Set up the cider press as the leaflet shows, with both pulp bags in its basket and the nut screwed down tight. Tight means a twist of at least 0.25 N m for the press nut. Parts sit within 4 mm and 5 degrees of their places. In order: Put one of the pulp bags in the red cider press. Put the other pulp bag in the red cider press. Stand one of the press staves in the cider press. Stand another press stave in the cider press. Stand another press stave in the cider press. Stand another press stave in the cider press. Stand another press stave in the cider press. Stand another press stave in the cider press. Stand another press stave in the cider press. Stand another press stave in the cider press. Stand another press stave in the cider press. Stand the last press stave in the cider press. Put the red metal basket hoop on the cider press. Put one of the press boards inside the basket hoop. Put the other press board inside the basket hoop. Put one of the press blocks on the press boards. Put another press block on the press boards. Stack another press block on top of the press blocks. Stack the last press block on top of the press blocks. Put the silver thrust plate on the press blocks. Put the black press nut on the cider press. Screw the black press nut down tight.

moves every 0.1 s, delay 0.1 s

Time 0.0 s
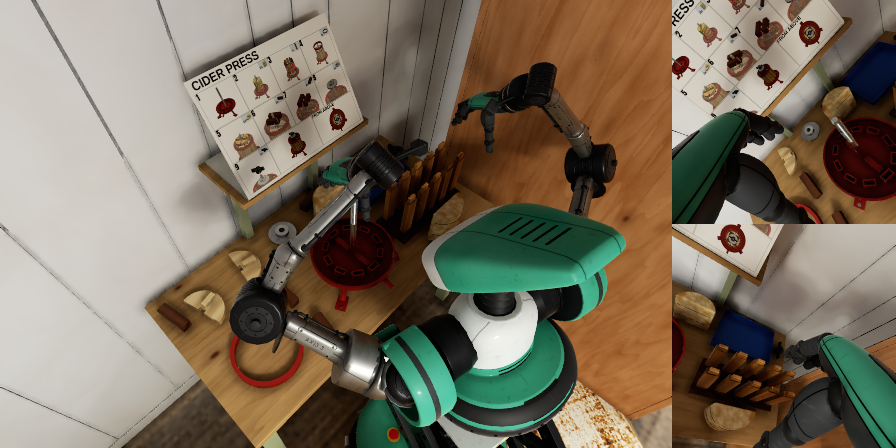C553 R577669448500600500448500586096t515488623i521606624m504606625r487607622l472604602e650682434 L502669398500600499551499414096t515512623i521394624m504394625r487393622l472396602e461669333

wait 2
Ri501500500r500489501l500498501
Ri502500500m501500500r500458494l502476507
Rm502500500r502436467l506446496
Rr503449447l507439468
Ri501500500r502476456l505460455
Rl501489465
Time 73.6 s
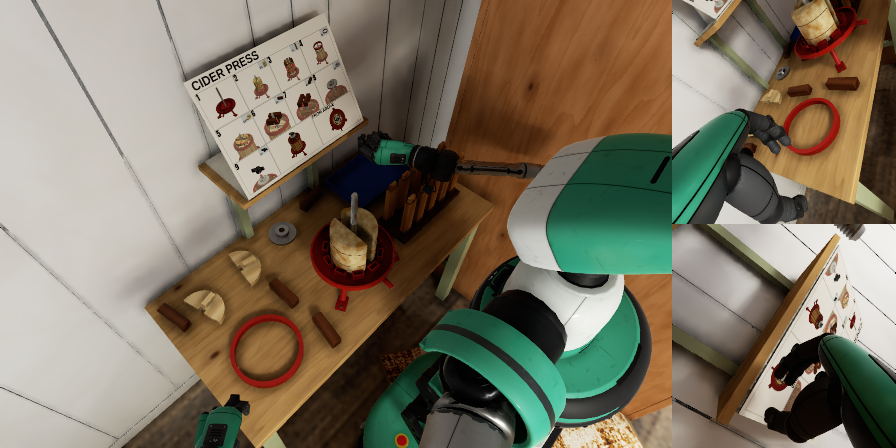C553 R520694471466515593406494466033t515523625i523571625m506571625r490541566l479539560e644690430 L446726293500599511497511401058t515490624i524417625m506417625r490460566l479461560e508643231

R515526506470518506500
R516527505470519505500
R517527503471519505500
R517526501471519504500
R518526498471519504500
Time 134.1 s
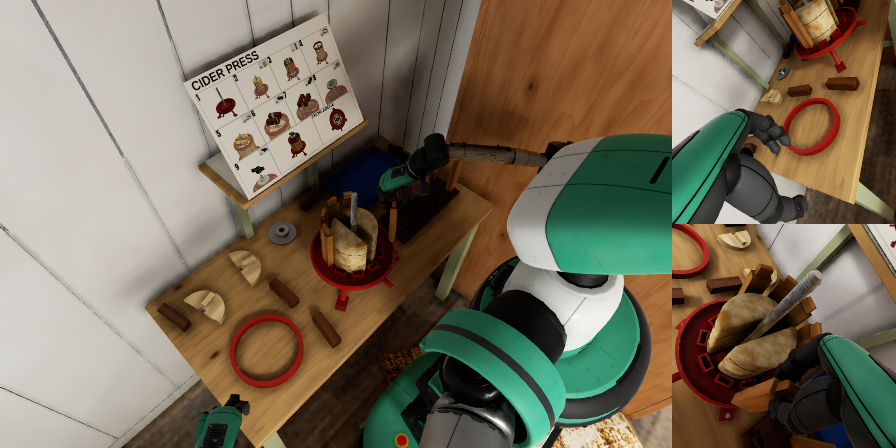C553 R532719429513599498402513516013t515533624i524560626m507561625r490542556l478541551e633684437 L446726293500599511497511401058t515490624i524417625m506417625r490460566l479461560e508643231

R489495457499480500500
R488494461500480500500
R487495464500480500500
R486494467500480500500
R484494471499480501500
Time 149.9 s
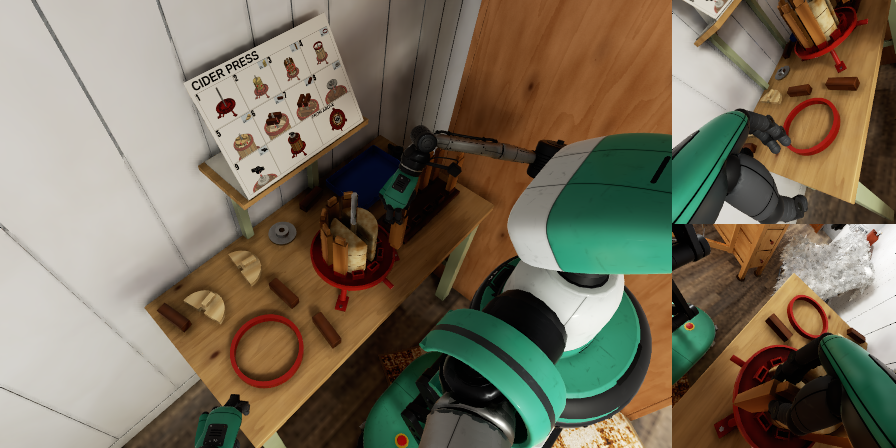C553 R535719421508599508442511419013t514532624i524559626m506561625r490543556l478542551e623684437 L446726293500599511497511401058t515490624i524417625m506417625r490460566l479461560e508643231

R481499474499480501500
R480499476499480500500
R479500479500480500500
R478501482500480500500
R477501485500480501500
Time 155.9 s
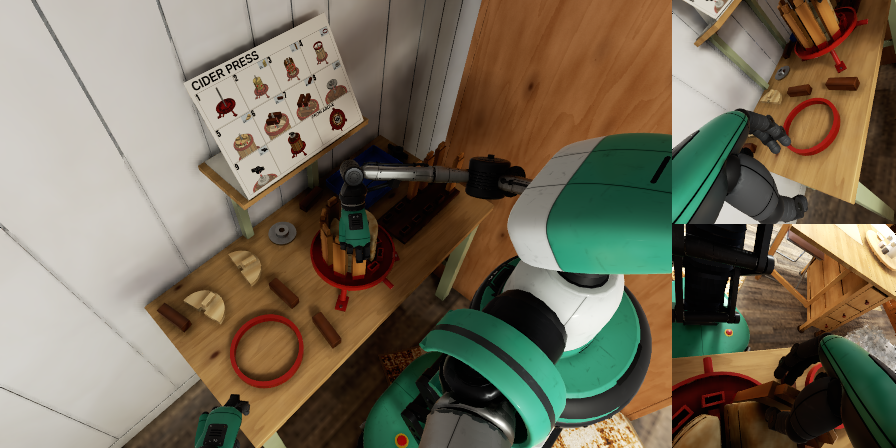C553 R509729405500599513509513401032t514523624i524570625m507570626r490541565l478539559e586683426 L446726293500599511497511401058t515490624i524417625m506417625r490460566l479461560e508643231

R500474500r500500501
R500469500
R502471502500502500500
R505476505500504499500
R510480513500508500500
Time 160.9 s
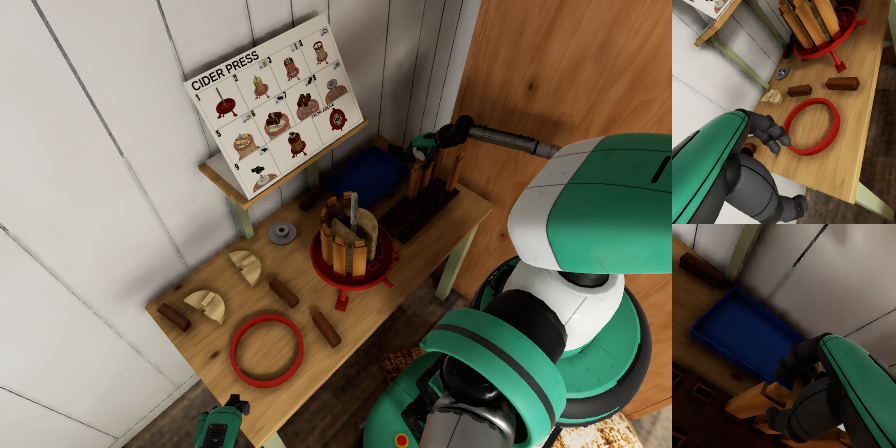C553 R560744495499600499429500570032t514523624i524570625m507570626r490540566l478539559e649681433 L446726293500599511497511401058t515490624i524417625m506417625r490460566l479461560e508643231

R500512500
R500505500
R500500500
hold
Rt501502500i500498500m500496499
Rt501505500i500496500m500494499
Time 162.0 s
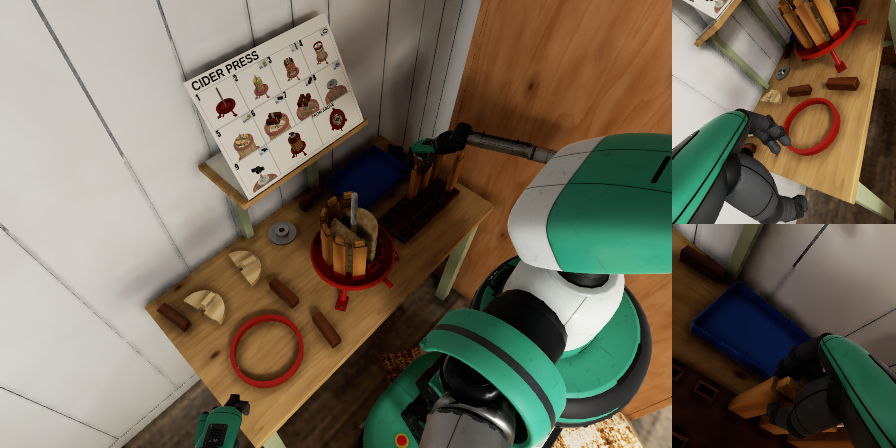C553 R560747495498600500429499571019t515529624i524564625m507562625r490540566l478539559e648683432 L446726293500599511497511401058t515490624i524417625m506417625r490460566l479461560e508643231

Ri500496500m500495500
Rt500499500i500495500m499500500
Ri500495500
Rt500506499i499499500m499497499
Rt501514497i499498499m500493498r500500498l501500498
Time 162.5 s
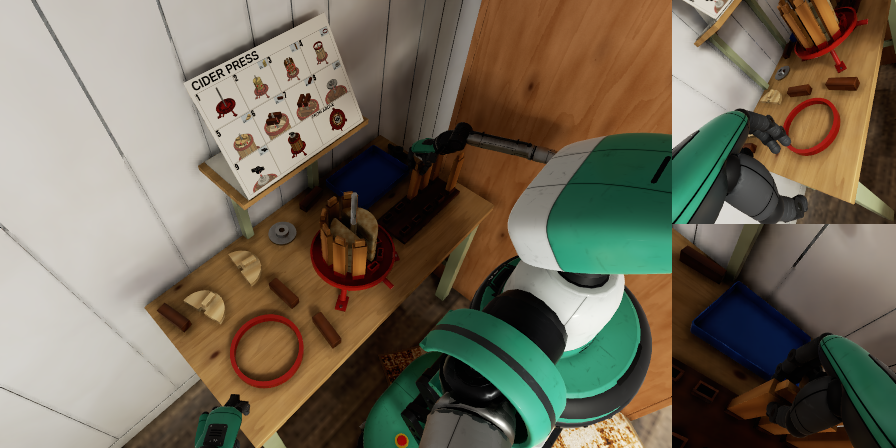C553 R560747495498600500429499571017t515528625i524559626m506560626r490540566l478539559e648683432 L446726293500599511497511401058t515490624i524417625m506417625r490460566l479461560e508643231

Rt502520494i498495497m500491496r500500497
R500499500i499492497m500491496l501500497
R500492500t501518494i499491497m499489495r500500497
R500484500r500500497l500500498
R500477500l500500498
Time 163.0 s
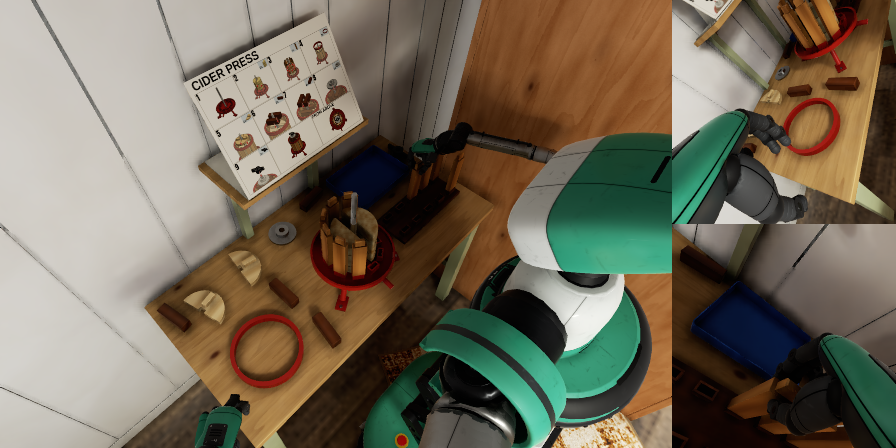C553 R560745495498600500429499571013t516532624i524560625m506559625r490540562l479539556e649682433 L446726293500599511497511401058t515490624i524417625m506417625r490460566l479461560e508643231

R500475497m500490496r500500497l500500498
R498474491
R497476482r500501497l500501498
R495479469
R493481458
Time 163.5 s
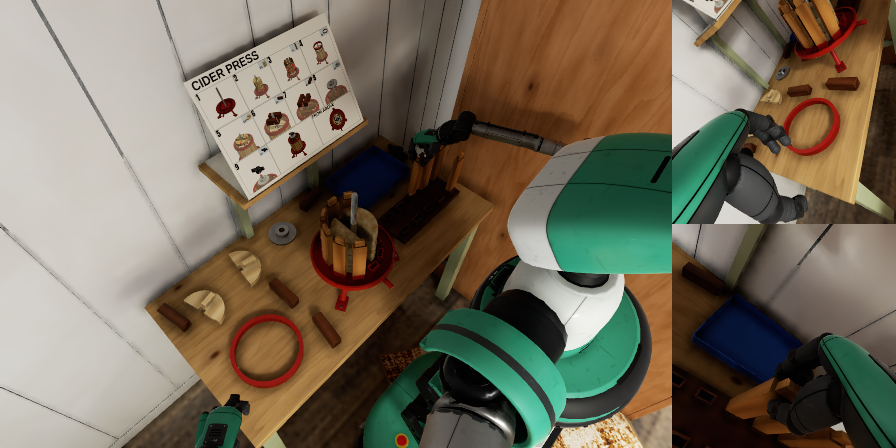C553 R559732488498600500429499571013t516532624i524560625m507559626r490541558l479540553e653677433 L446726293500599511497511401058t515490624i524417625m506417625r490460566l479461560e508643231

R490484451r499501498l500501498
R488485448500500499500e506495499
R485486448e500499501
R483487449i498492497r500502499e494504501
R481488449
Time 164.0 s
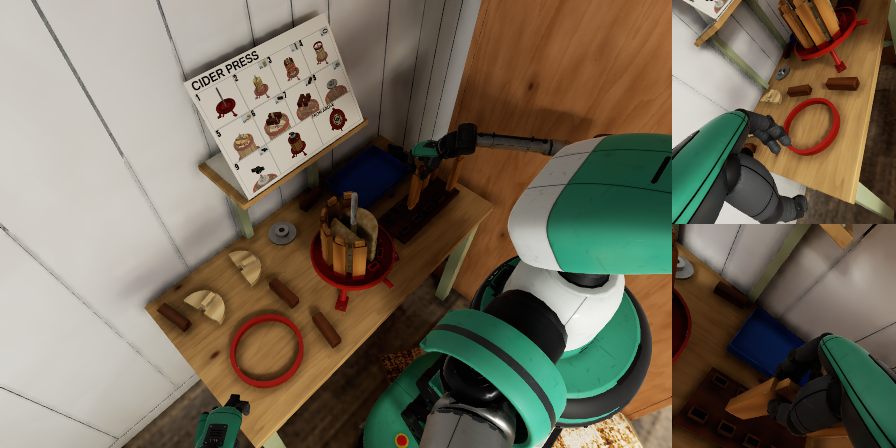C553 R554725465499600501429499571013t516532624i524560625m507559626r490542556l478541551e656675433 L447726293500599511497511401058t515490624i524417625m506417625r490460566l479461560e508643231

R479488449
R478491450
R477491451
R476492451
R474493452
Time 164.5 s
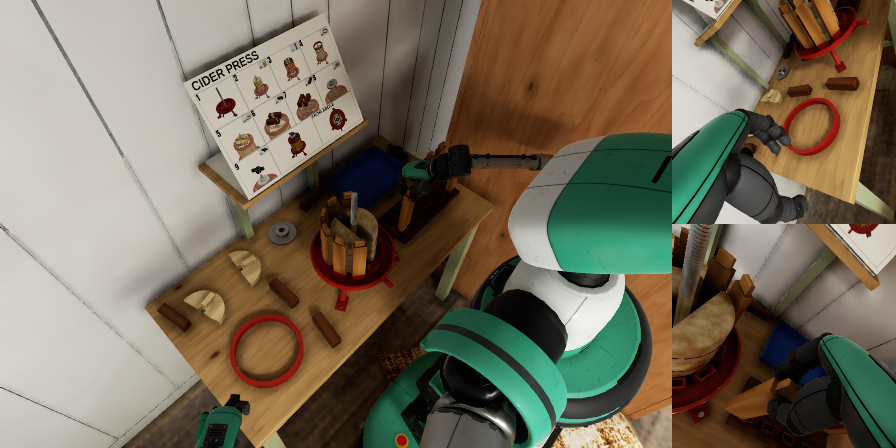C553 R543720440499600501429499571013t516532624i524560625m507559626r490543556l478541551e644686432 L446726293500599511497511401058t515490624i524417625m506417625r490460566l479461560e508643231

R471495453
R470497454e452521495
R469499459
R471500466
R475501475
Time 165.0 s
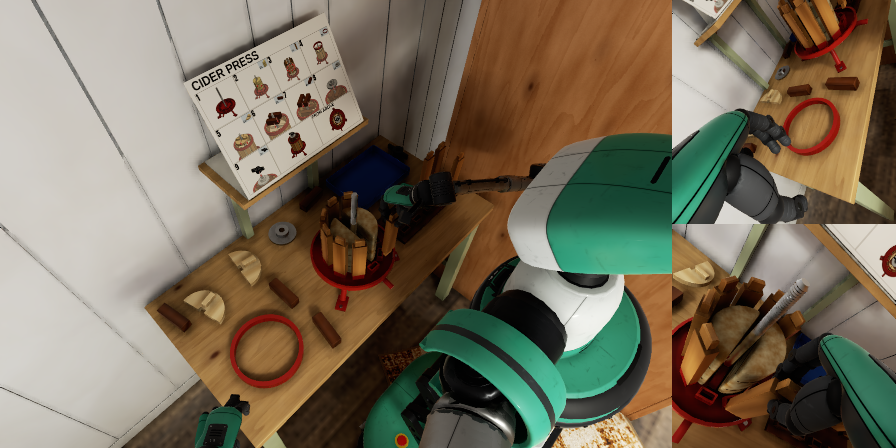C553 R528719417499600501429499571013t516532624i524560625m507559626r490543556l478541551e621696429 L446726293500599511497511401058t515490624i524417625m506417625r490460566l479461560e508643231

R482502484m499489495
R490502493
R497500498
hold
hold
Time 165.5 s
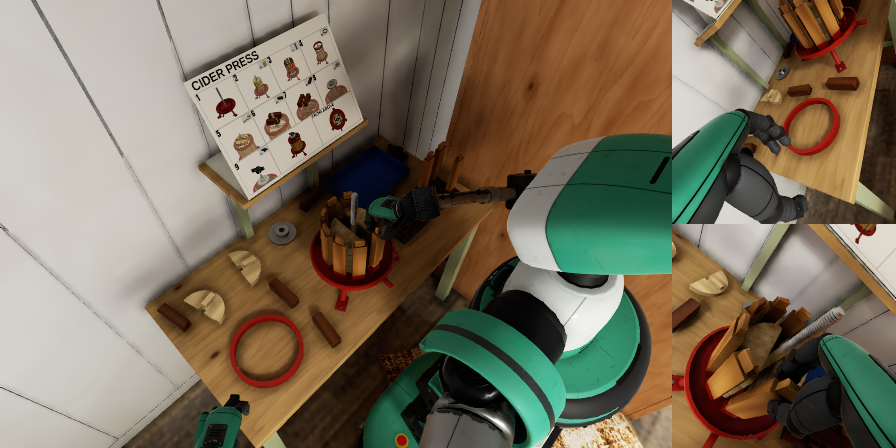C553 R522719411500600500429499570013t516531624i524560625m507559626r490543556l478541551e615698427 L446726293500599511497511401058t515490624i524417625m506417625r490460566l479461560e508643231

R498507503500498499500
R495512506501496498500
R496511505
hold
hold
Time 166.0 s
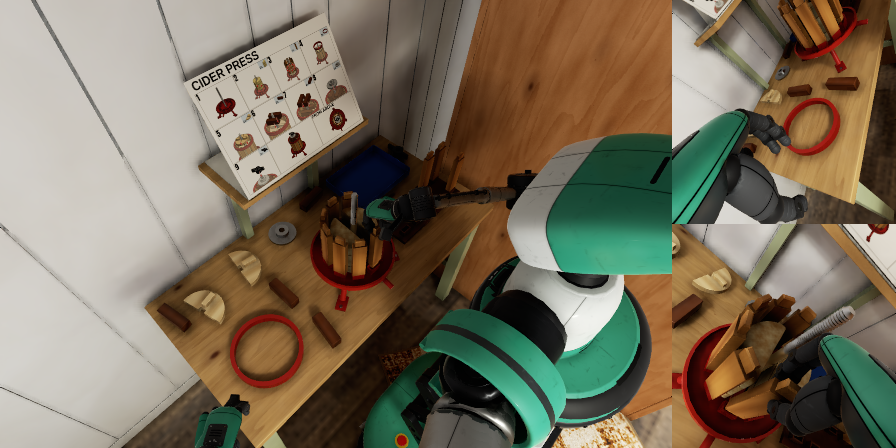C553 R520723413501600501427500568013t516531624i524560625m507559626r490543556l478541551e615698427 L446726293500599511497511401058t515490624i524417625m506417625r490460566l479461560e508643231

hold
hold
hold
R500500500499499501500
R500501499
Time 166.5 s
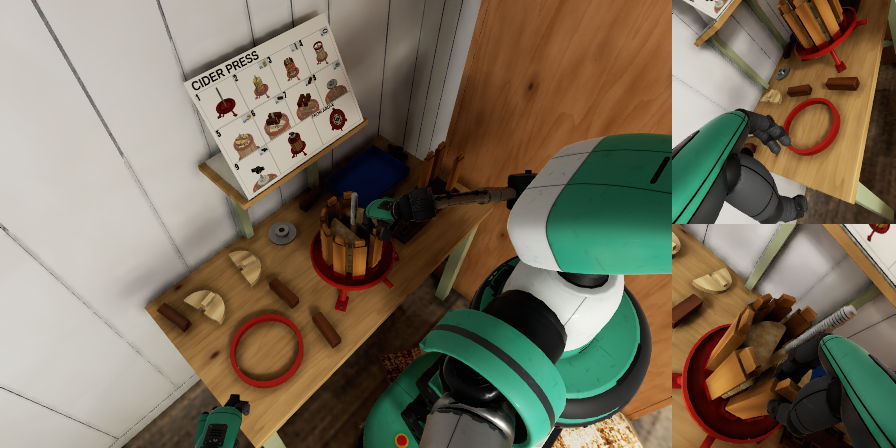C553 R520723413501600501426500568013t516531624i524560625m507559626r490543556l478541551e615698427 L446726293500599511497511401058t515490624i524417625m506417625r490460566l479461560e508643231

R500503499i499493498
R500503499
R500504500
R500505500
R500506500
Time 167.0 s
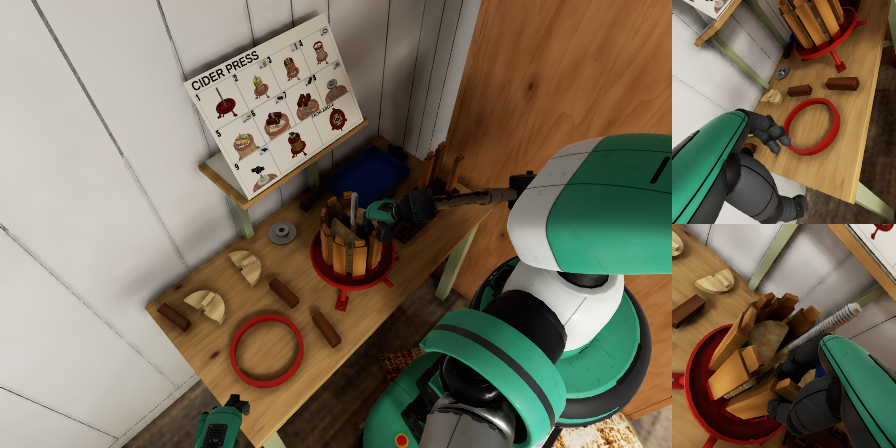C553 R520725413500600500426500567013t516532624i524560625m507559626r490543556l478541551e616699426 L446726293500599511497511401058t515490624i524417625m506417625r490460566l479461560e508643231

R500505500
R500505500
R500506500
R501506500
R501505500
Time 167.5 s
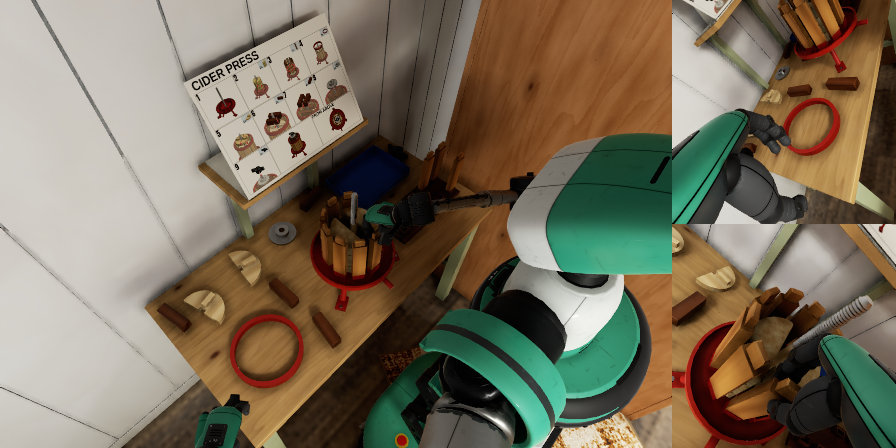C553 R520728413500600501426500567013t516532624i524560625m507559626r490543556l478541551e617699426 L446726293500599511497511401058t515490624i524417625m506417625r490460566l479461560e508643231

R500505500
hold
hold
R500500500
hold
Rt501517495m499488495
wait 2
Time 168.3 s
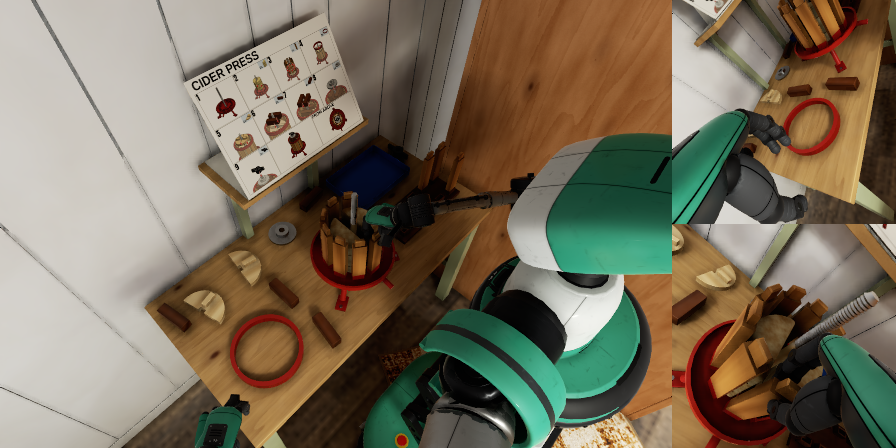C553 R520729413500600501426500567013t516531625i524559625m507558626r490543556l478541551e617700426 L447726293500599511497511401058t515490624i524417625m506417625r490460566l479461560e508643231

hold
Rt500512497i499496499m499493497
Rt500503499i500499499m500498499
Rt500499500i500501500m500501500
Rt500499500i500502500m500502500
Rt500499500i500502500m500502500
Rt500498500i500503500m500502500
Rt500493500i500507500m500509500r500499502l500499501
Ri500507500m500509499r500496504l501497503
Rt500497499r500499505l501498505
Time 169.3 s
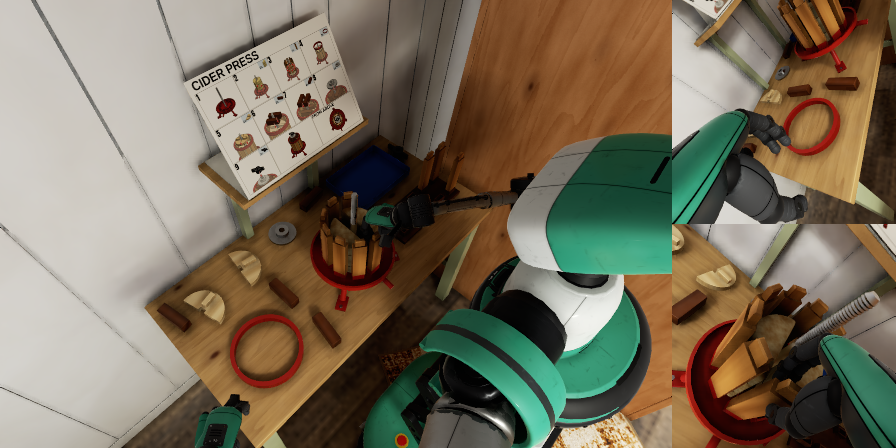C553 R520729413500600500426500567029t516524625i524567625m507567626r490542557l478540552e617700425 L446726293500599511497511401058t515490624i524417625m506417625r490460566l479461560e508643231

Rr500499503
Ri500501500r500500506l500500502
Rt499500500l500501503
R500497500r500499504
R500490500r500500502l500500503
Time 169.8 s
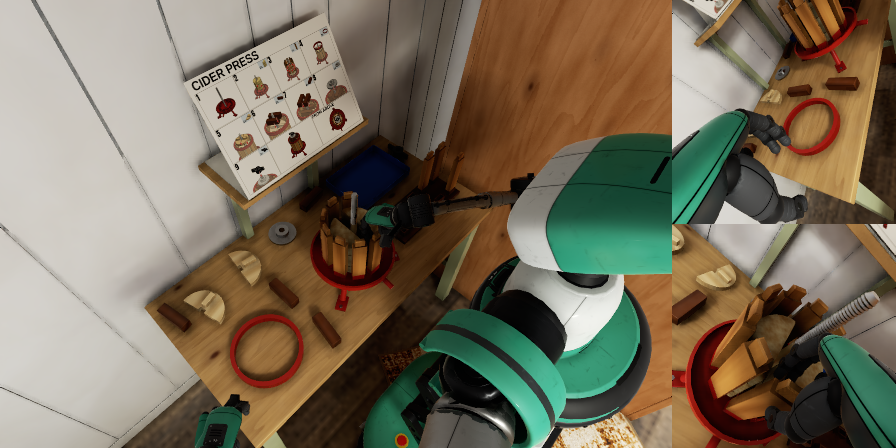C553 R520729413500600500426500567031t515523624i524570625m507570625r490540565l478540558e617700426 L446726293500599511497511401058t515490624i524417625m506417625r490460566l479461560e508643231

R500482500
R500476500
R500473500
R501476501
R503482504l501500500
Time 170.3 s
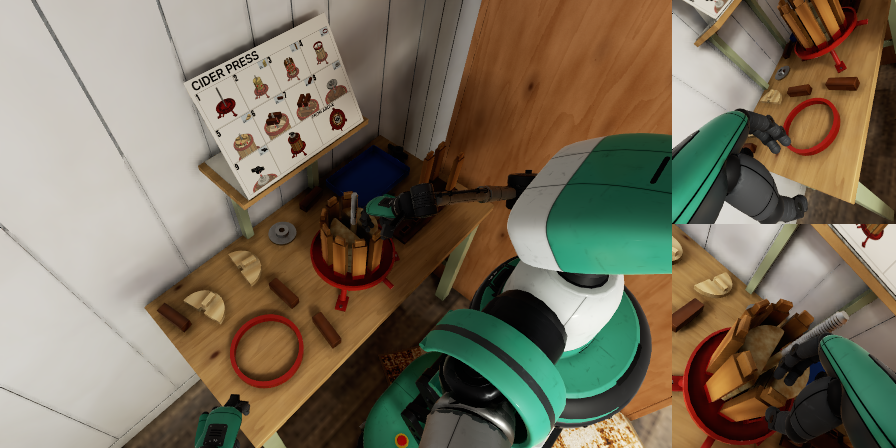C553 R520718413500600501426500567032t515523624i524570625m507570625r490540566l478539559e614698427 L446726293500599511497511401058t515490624i524417625m506417625r490460566l479461560e508643231

R506489511
R510494519
R516500528500501500500
R521505537
R524509543e540486509
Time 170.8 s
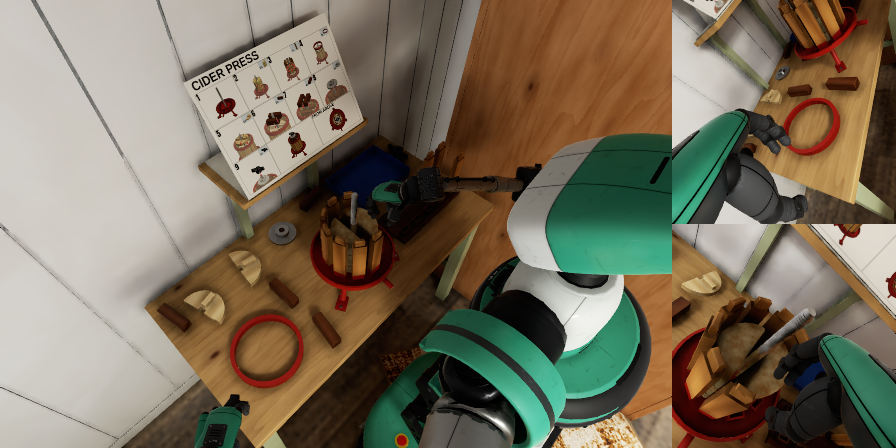C553 R526716424500600500427500568032t515523624i524570625m507570625r490540566l479539559e623695430 L446726293500599511497511401058t515490624i524417625m506417625r490460566l479461560e508643231

R526511547
R527512548
R527512548500501500500
R527511548
R527510548
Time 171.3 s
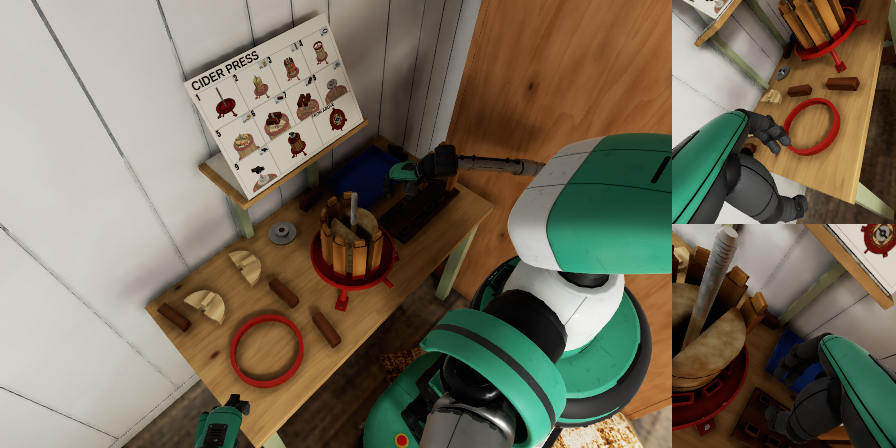C553 R540722448500600500427500568032t515523624i524570625m507570625r490540566l479539559e643686433 L446726293500599511497511401058t515490624i524417625m506417625r490460566l479461560e508643231

R527509548500501500500
R527509549
R527508549
R527507549501501500500
R527507548
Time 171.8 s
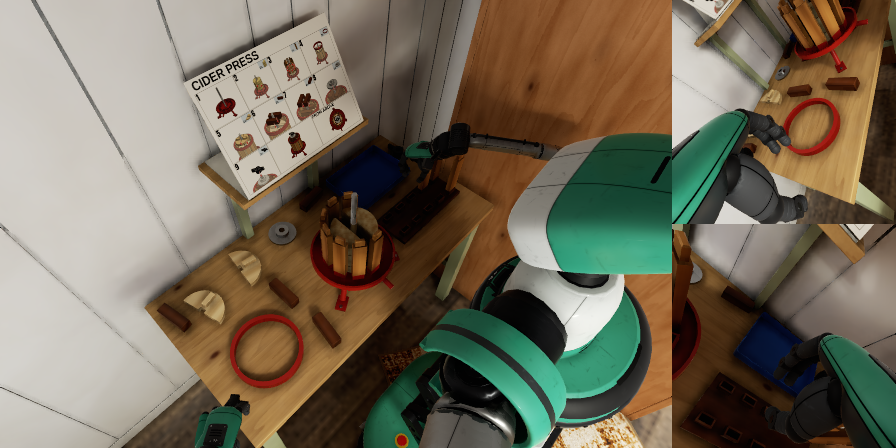C553 R553726473500600500428500569032t515523624i524570625m507570625r490540566l479539559e653678433 L446726293500599511497511401058t515490624i524417625m506417625r490460566l479461560e508643231

R527508548500501500500
R527507549
R526506548
R525506545501501500500
R522506539
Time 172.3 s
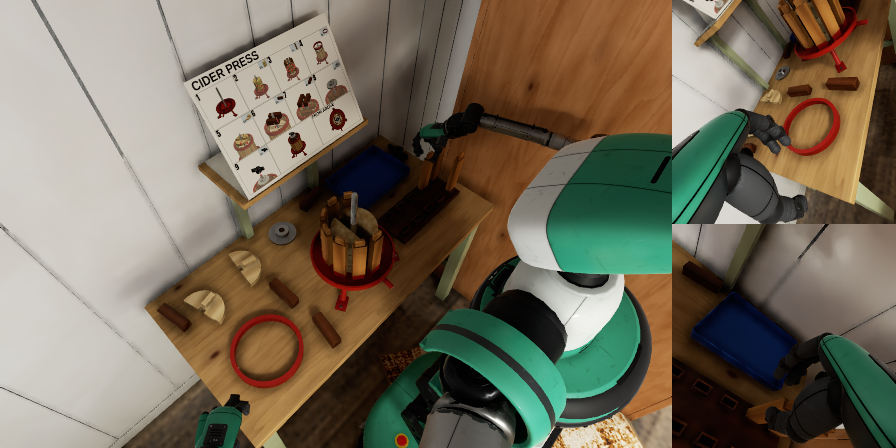C553 R567730497500600500429500570032t515523624i524570625m507570625r490540566l479539559e654675433 L446726293500599511497511401058t515490624i524417625m506417625r490460566l479461560e508643231

R517504530e495499503
R511502520e496498503
R506501510500501500500
hold
hold
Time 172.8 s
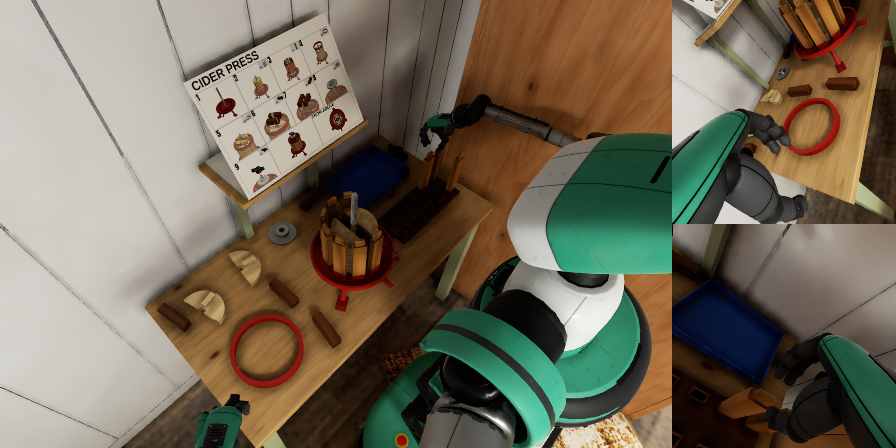C553 R572732506500600500429500571032t515523624i524570625m507570625r490540566l479539559e653675434 L446726293500599511497511401058t515490624i524417625m506417625r490460566l479461560e508643231

R499510500500500501500
R499520500
R499528500500499501500
R499527500
R500526500
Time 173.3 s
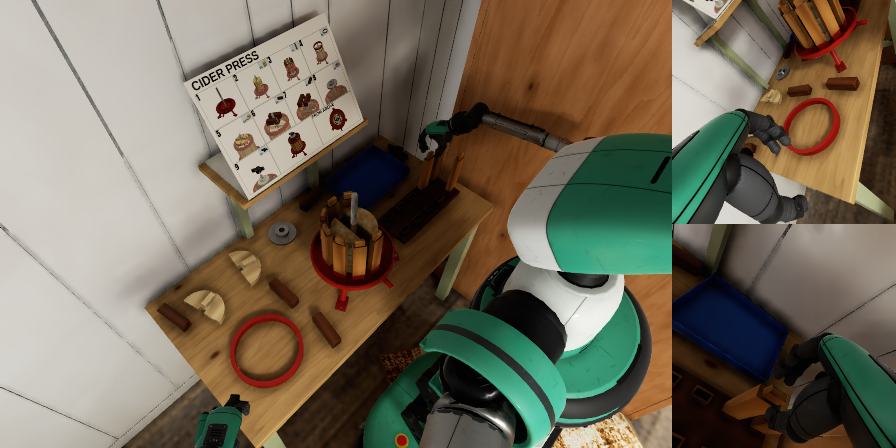C553 R571741507499600500429499570032t515523624i524570625m507570625r490540566l479539559e651679433 L446726293500599511497511401058t515490624i524417625m506417625r490460566l479461560e508643231

R500522500
R500513500
hold
hold
hold
Rt500504500i500495500m500496500
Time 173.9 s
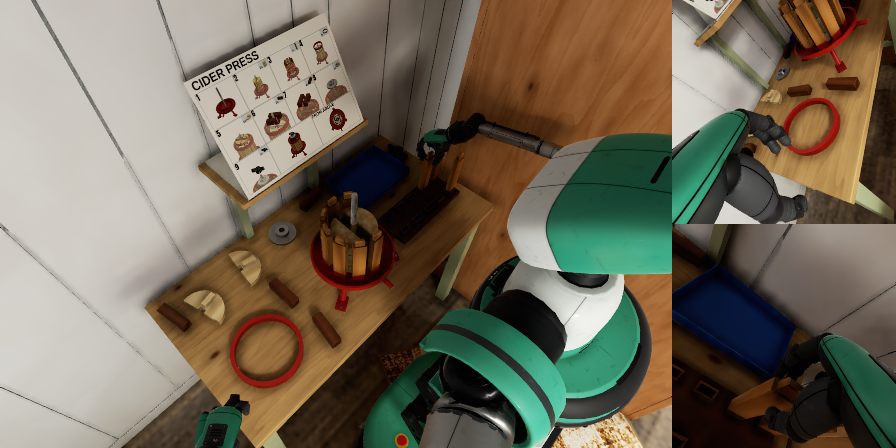C553 R571747507499600500429499570032t515523624i524570625m507570625r490540566l479539559e649681433 L446726293500599511497511401058t515490624i524417625m506417625r490460566l479461560e508643231

hold
Rt500504500i500495500m500496500
Rt500504500i500495500m500495500
Ri500495500
Rt500503500i500495500m500495500
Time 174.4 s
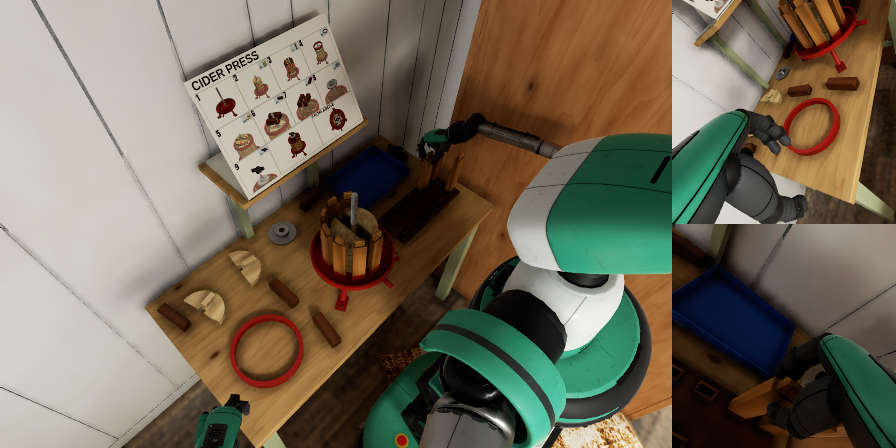C553 R571747507499600500429499570018t515529624i524562625m507563625r490540566l479539559e649681433 L446726293500599511497511401058t515490624i524417625m506417625r490460566l479461560e508643231

Rt500503500i500495500m500495500
Rt500499500i499500500m500495500
Rm500495500
Rt501507499i499496499m500498499
Rt501515496i499492498m499497498r500500497l500500498
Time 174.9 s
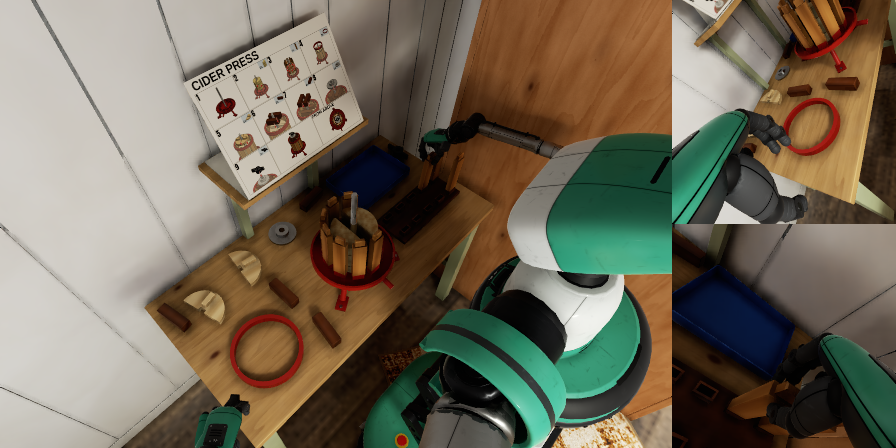C553 R571747507499600500429499570016t515528624i523560625m507558626r490540566l479539559e649681433 L446726293500599511497511401058t515490624i524417625m506417625r490460566l479461560e508643231

Rt502520494i499490497m499495497
Rm499493497r500500497l501500497
R500496500i499490497m500492497r500500497
R500489500m500492496r500500497l501501498
R500481500r500500497l500500498
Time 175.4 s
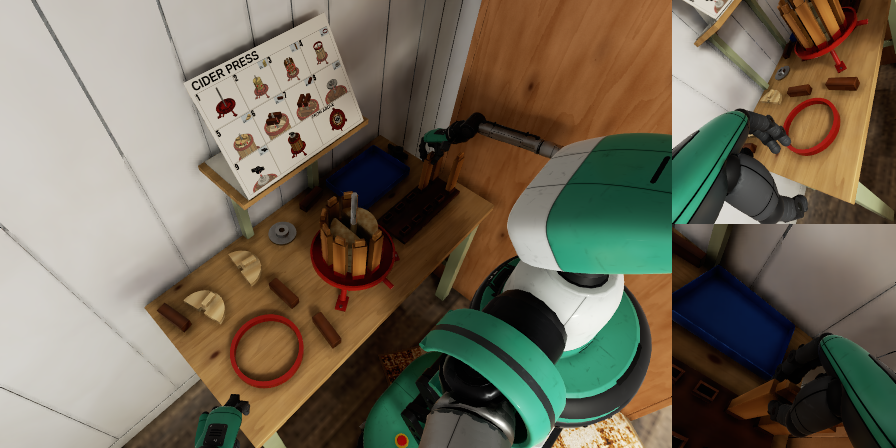C553 R571745507499600500429499570013t515531624i524558626m507559625r490540562l479539556e650681433 L446726293500599511497511401058t515490624i524417625m506417625r490460566l479461560e508643231

R500477499
R498477494500499500500r500500497l500500498
R495478488500497500500
R491479478500495500500
R486478467500493500500r500501498l500501498
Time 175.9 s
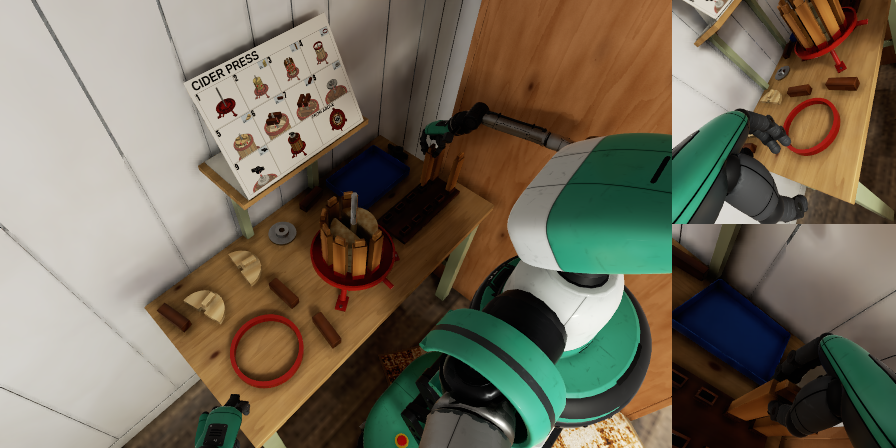C553 R569734502499600500426499568013t515531624i525558626m507559625r490540558l479540553e654676433 L446726293500599511497511401058t515490624i524417625m506417625r490460566l479461560e508643231

R482479458499491499500
R480482453499489499500
R478485452499489500500i497490496r499501499l500501499
R477486451499489500500
R475488451499489500500
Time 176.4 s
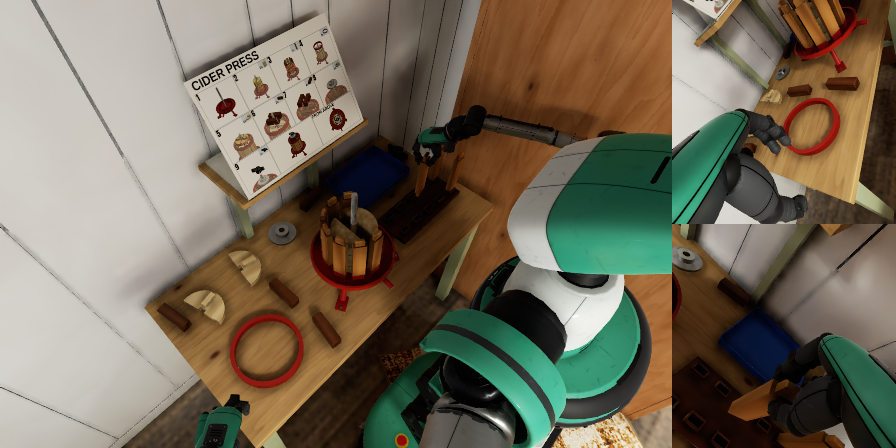C553 R558725476499600500415499552013t515531624i523558626m507559625r490542556l478541551e658672433 L446726293500599511497511401058t515490624i524417625m506417625r490460566l479461560e508643231

R475489452500489499500r500502499
R474491452500489499500
R473492452500489500500
R472493452499490500500e484512503
R473495452499490500500
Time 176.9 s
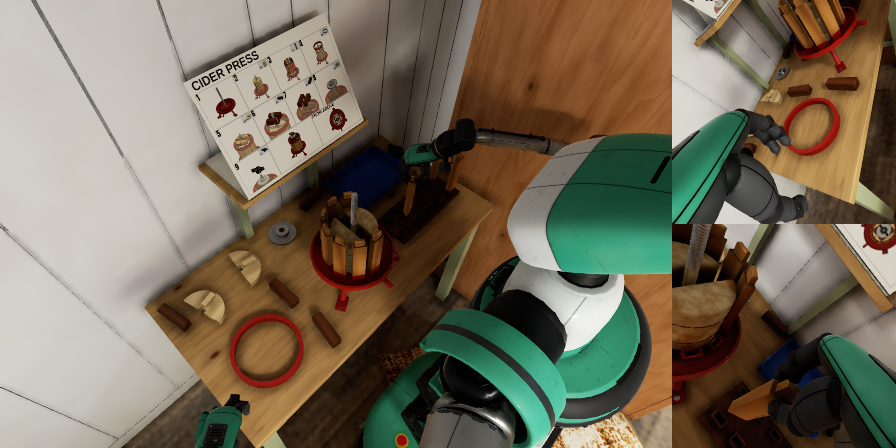C553 R546721454500600500407500537013t515531624i523558626m507559625r490543555l478541551e653677433 L446726293500599511497511401058t515490624i524417625m506417625r490460566l479461560e508643231

R472495453500490500500
R472497453500490500500
R473497455500490500500
R475498458499491500500
R479499465499492501500
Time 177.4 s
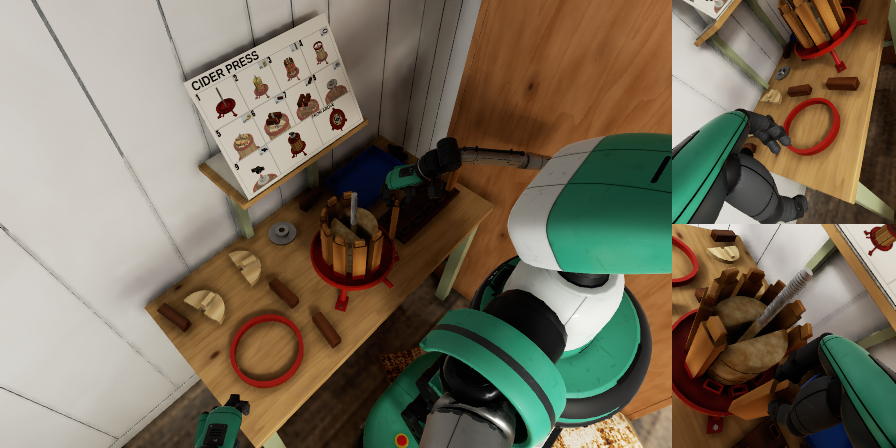C553 R531719429500600500402500519013t515531624i523558626m507559625r490543555l478541551e640686434 L446726293500599511497511401058t515490624i524417625m506417625r490460566l479461560e508643231

R485499474500494501500
R491499485
R496499493500499500500
hold
hold
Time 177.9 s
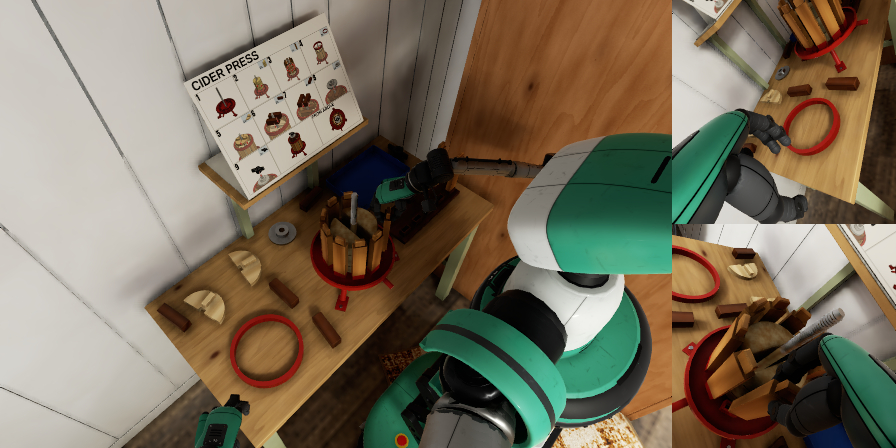C553 R528719424500600501401500515013t515531624i523558626m507559625r490543555l478541551e634689433 L446726293500599511497511401058t515490624i524417625m506417625r490460566l479461560e508643231

hold
R496506501498501500500
R493512502497501500500
R494511502
hold
hold
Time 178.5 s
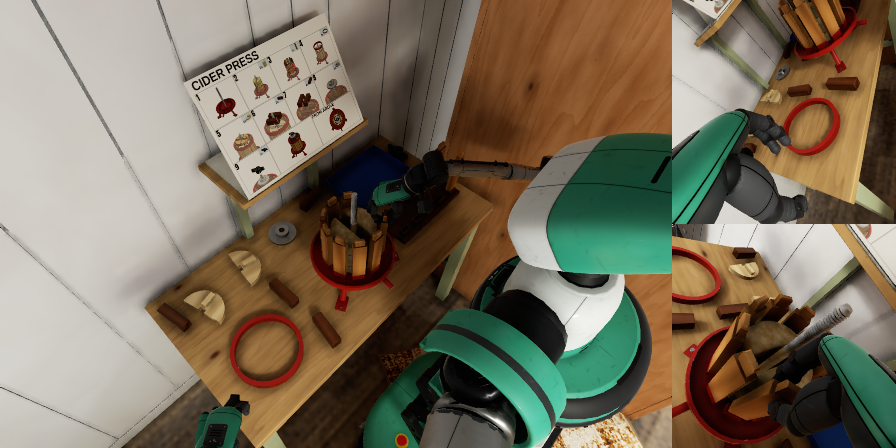C553 R526723424500600498401500516013t515531624i523558626m507559625r490543555l478541551e633690432 L446726293500599511497511401058t515490624i524417625m506417625r490460566l479461560e508643231

hold
R501499499500501501500
R501500499499502501500
R501501500499502501500
R500502500
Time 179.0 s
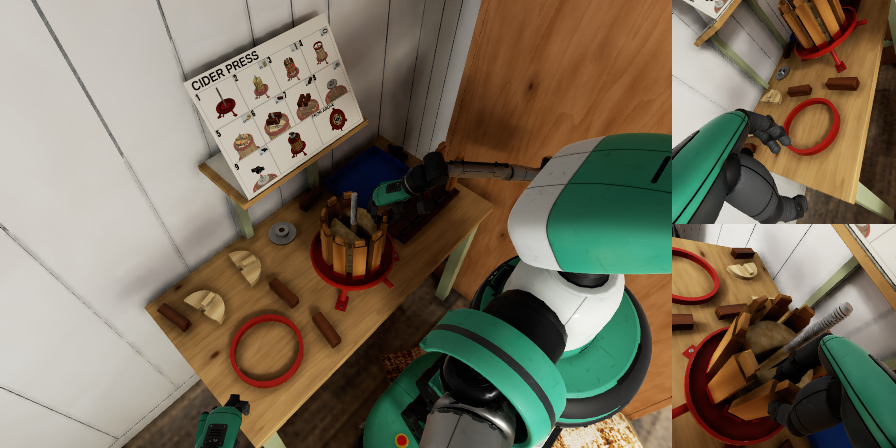C553 R526723424499600497402499517013t515531624i523558626m507559625r490543555l478541551e634690432 L446726293500599511497511401058t515490624i524417625m506417625r490460566l479461560e508643231

R500503500
R500504500
R500504500
R500505500
R500505500
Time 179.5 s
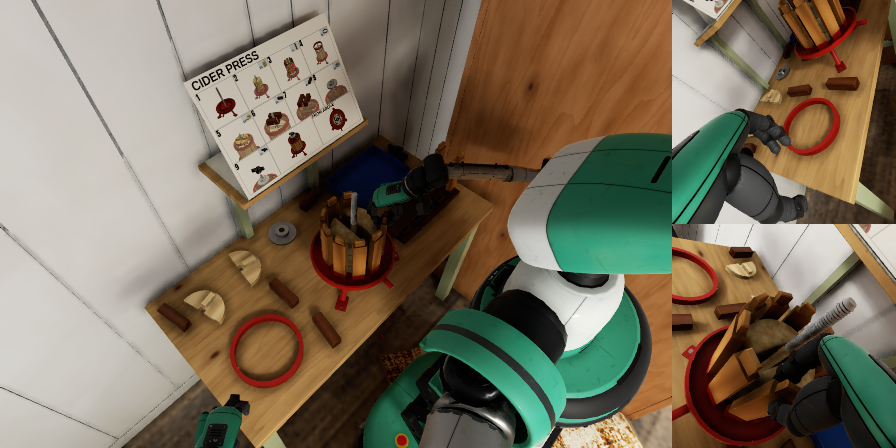C553 R526725424499600497402499518013t515531624i523558626m507559625r490543555l478541551e634691431 L446726293500599511497511401058t515490624i524417625m506417625r490460566l479461560e508643231

R500505500
R500505500t503517495m499493497
R500506499
R501506499
R501506500
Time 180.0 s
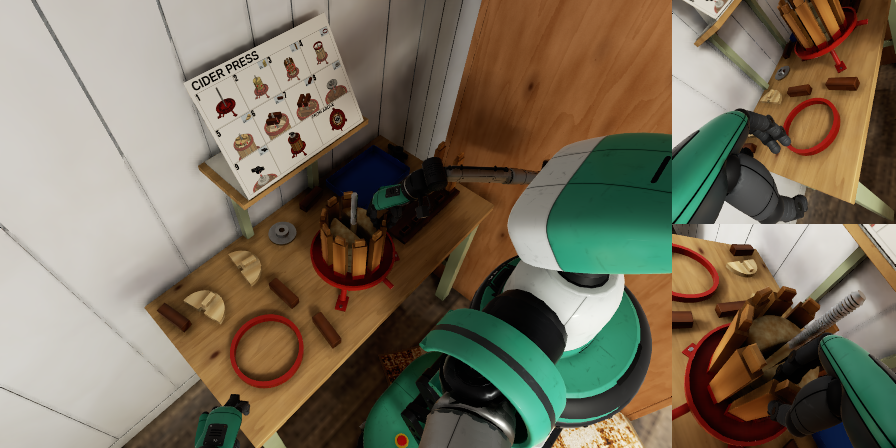C553 R526728424499600497402499518013t515531624i523558626m506559625r490543555l478541551e634692431 L446726293500599511497511401058t515490624i524417625m506417625r490460566l479461560e508643231

R500504500
R500502500
hold
hold
R500500500
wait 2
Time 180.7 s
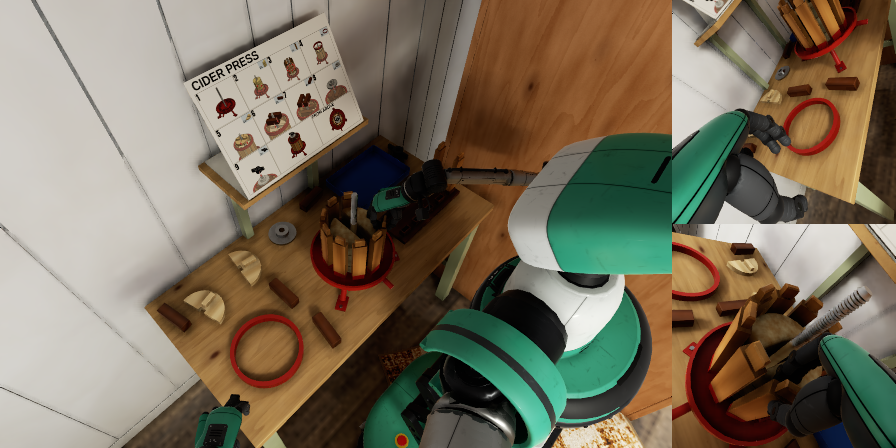C553 R526729424499600497402499518015t515530624i524559626m506559625r490543555l478541551e635692431 L446726293500599511497511401058t515490624i524417625m506417625r490460566l479461560e508643231

R500500500
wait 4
Rt502512496i499492497m500495498
Rt501504499i500498499m500499499
Rt500499500i500501500m500501500
Rt500499500i500502500m500502500
Rt500498500i500502500m500502500
Rt500498500i500502500m500502500
Rt500494500i500508500m500507500r500499502l500499501
Ri500509500m500508500r500498504l500499503
Rt500497500r500498507l501498506
Ri500503500r500500505
